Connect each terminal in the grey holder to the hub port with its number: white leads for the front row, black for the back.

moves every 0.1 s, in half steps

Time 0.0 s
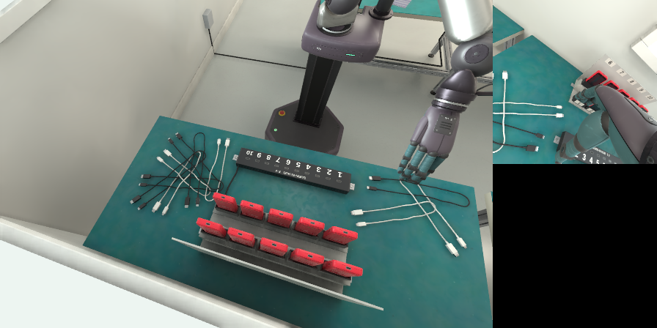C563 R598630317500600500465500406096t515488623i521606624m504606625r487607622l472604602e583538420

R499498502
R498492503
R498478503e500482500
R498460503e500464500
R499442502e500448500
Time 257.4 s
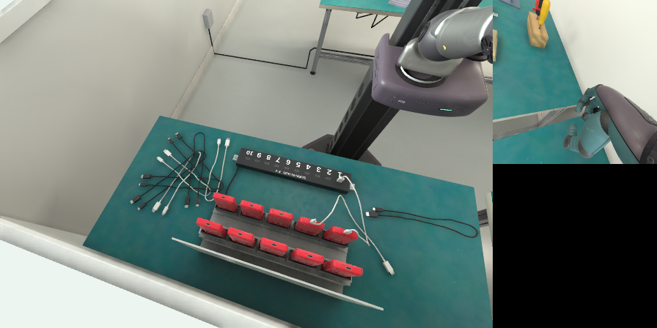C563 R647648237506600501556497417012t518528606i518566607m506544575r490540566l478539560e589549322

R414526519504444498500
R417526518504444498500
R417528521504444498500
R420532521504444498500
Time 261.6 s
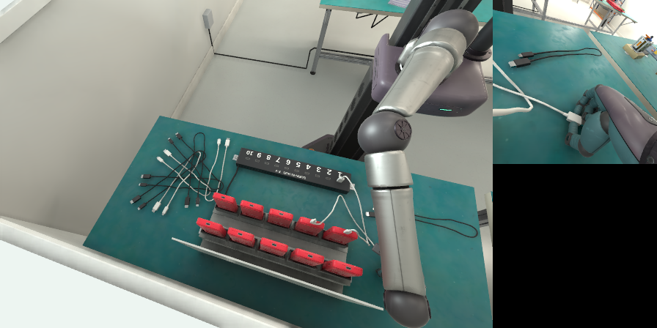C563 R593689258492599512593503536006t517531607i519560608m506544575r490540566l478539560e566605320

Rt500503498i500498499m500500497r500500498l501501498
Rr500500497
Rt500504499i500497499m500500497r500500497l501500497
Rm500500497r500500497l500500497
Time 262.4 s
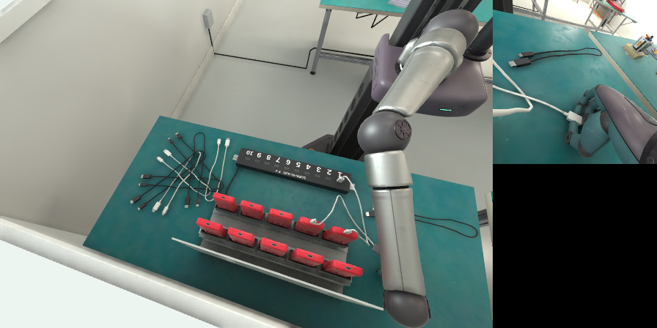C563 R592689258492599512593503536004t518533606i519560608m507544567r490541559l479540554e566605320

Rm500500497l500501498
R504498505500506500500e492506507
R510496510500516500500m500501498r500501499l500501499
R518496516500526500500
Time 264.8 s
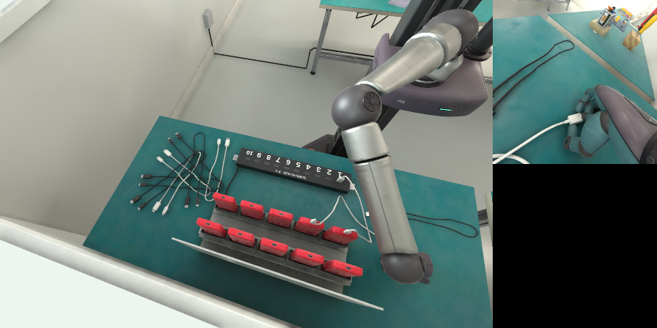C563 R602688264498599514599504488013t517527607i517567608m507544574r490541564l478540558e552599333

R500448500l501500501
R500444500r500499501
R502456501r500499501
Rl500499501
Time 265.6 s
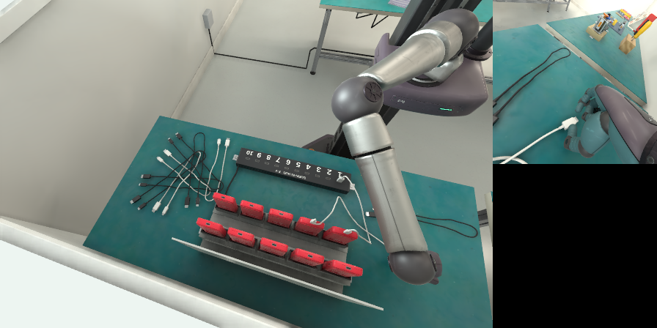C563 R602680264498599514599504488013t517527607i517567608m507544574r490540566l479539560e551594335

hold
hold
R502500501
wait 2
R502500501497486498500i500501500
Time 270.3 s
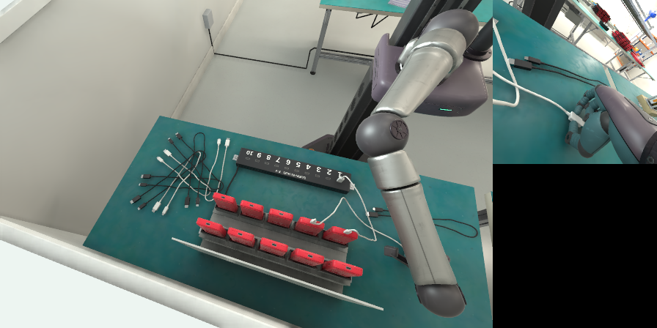C563 R612688268508600504566491574004t518533606i518560608m507545564r490542557l478541552e566606320

R575498533500492500500
R571502532501492498500
R563504529501492498500
R549504524
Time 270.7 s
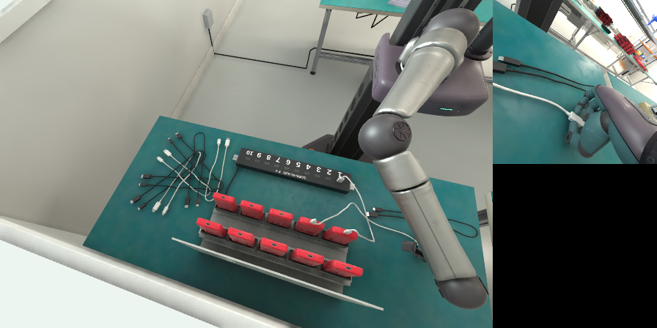C563 R623689273508600505563491577004t518533606i518560608m507545564r490542557l478541552e567606319

R536504519498496499500
R523502512
Rt500501499
Rt500501500i500499500
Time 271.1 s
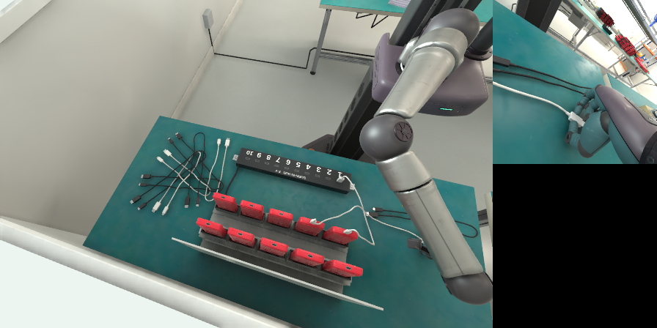C563 R626689274508600504562491578004t518533606i518559608m507545564r490542557l478541552e568606319

Rt500499500i500502500
Rt500496501i500504500
Rt499494501i499505500
Rt499493501i499507500m500499504r500499504l500500502
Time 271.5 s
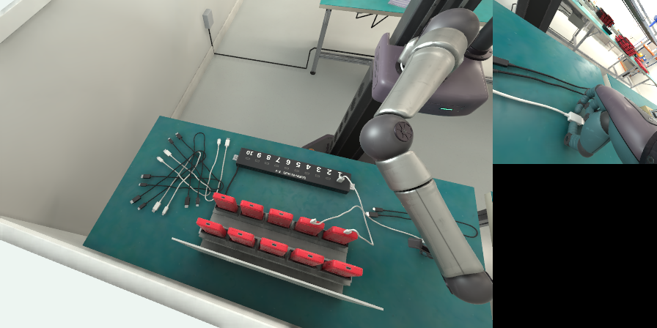C563 R627689275509600504562491578009t518530606i518564608m507545564r490542557l478541552e568606319

Rt498493501i499504500m500500506l500500503
Rt499493501m500500506l500499504
R497502500498500499500t499494502m500500505r500500502l501498505
R496500502491502488500m500499504r500500502l501498503
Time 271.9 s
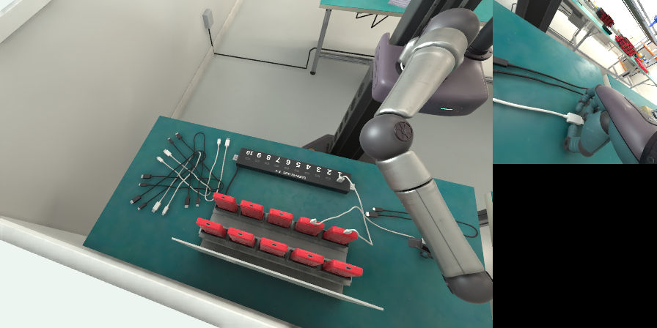C563 R627689275509600504562491578015t517526605i517567608m507544572r490541562l478540557e568606319

R496496502482504477500t499496502r500500502l501499503
R493494502475506467500r500500502
R495492504468506462500r500500502
R495492504468506459500r500500502
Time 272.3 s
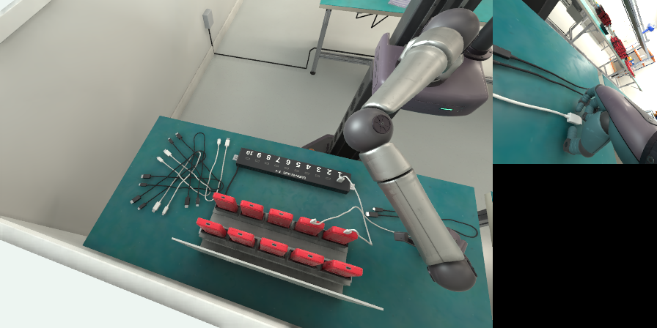C563 R627688274524597491563491578017t516523607i517567608m507543574r490541564l479539559e561608325

R495492504468508459500t500499501e440548575
R496494505468508459500t500502500r500499501e446556577
R496496505467508461500t501504500r500499501
R498496503465508460500t501504499
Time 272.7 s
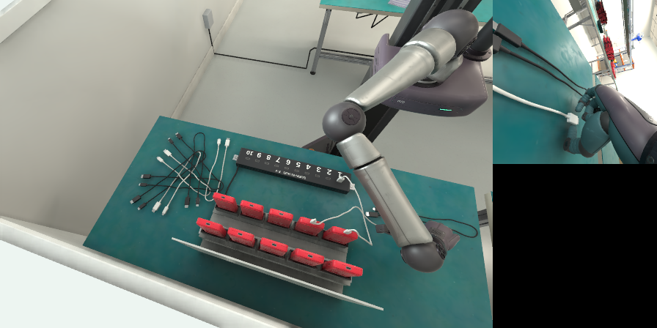C563 R627687274543587474564491576015t517525607i517567608m507543574r490540566l479539559e552615337

R498498503467506461500
R499498502476506472500
hold
R500498500493502492500
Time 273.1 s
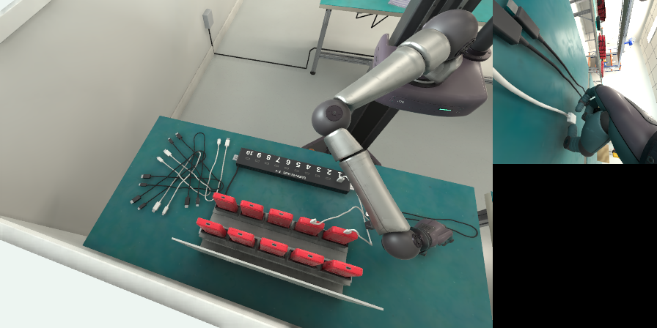C563 R627687274554576463565491576013t517527606i517567608m507543574r490540566l479539559e548623346

hold
hold
hold
hold
R500500503500488500500i500498499
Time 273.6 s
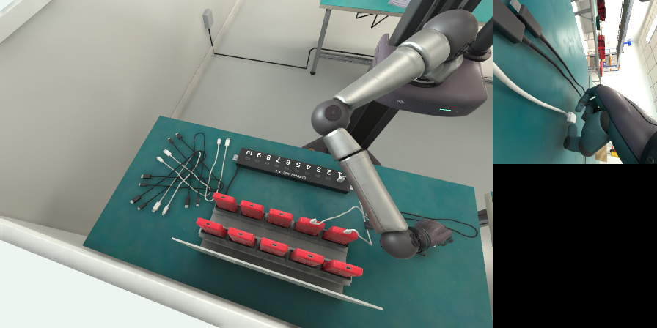C563 R627687274555575462565491576013t517527606i517567608m507543574r490540566l479539559e548624347

R500502503500476500500t500502499i501496498m500500498r500500497l500500498
R500502503502466501500t500500499i500498500m499500500r499500500l500500501
R502504501502464501500t500500501i500501500r500500501l500500501
R502508501502466501500t500499501i500502501m500500502e533502455
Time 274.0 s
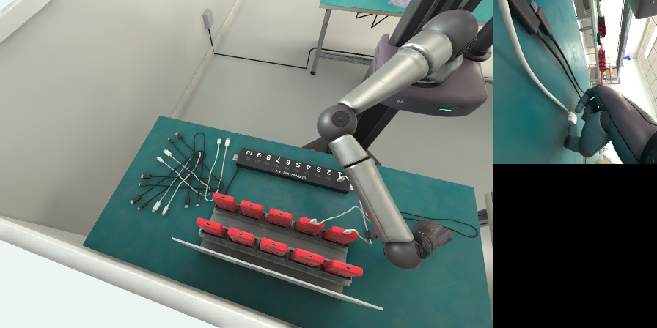C563 R627687274560575472552491585012t517527606i518566607m506543573r490540566l479539560e551623341

R503512502500472500500
R502510504500480500500
hold
R503508502t501504501i500495500
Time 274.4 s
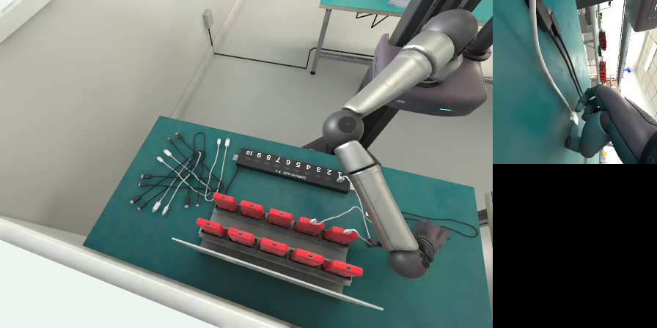C563 R627688274562575478543491590012t516528605i518566608m506543574r490540566l479539560e554624337

hold
Ri500495500
Rt502503501i500495500
hold
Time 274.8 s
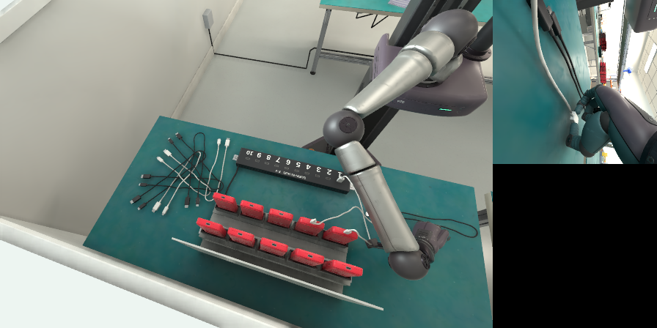C563 R627688274562575478542491590006t515531606i518561608m506543574r490540566l479539560e554623337

Rt502503501i500495500
Rt502504500i500495500
Rt502500500i500499499
Rt503502499i501497498m500500498r500500498l500500498
Ri501496498m500500497r500500497
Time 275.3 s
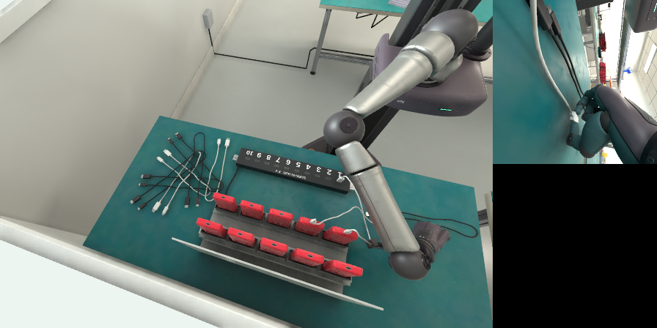C563 R627688274562575478542491590004t516532606i518560607m506543573r490540565l479539559e555624337

Rt503503499m500500497l501500497
Rm500500497r500500497
Rm500500497r500500497l501501497
hold
Rt502502500m500500497r500500497l500500498
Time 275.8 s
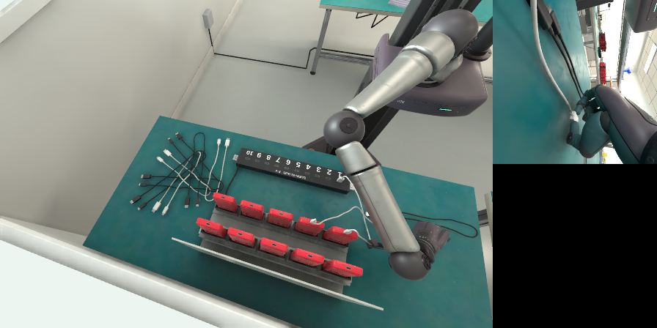C563 R627688274562575478542491590004t516533605i518560608m507543569r490540561l479540555e555624336

Rm500500497l500500498
hold
R502504504m500501498r499501498l500501499
R502496504
R502484504
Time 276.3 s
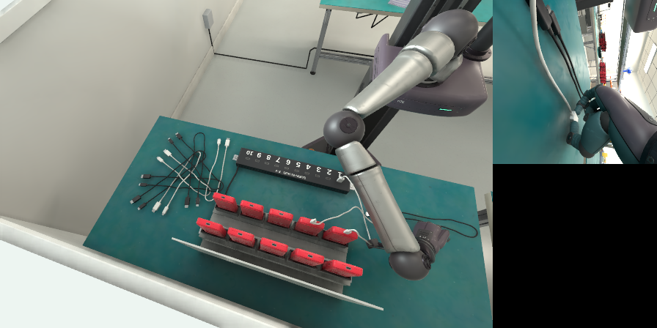C563 R627688274562575479542491590004t516533606i518560608m507544565r490541558l478541553e555623337

R503474502
R502466501t500501499m500500499r500502499l500500499
R502460501t499500499i500497499m500500501r500501500l501500500
R499460502r500500501l501500501
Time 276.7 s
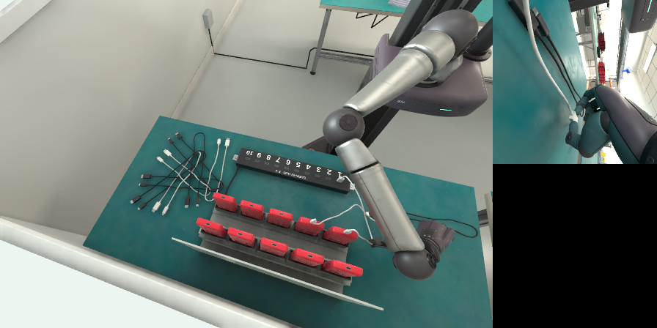C563 R628683274562575478542491590005t517532606i518560608m507544565r490542558l479541553e554621337

R500468503m500500502r500500502
Rr500500502l500500502
hold
hold
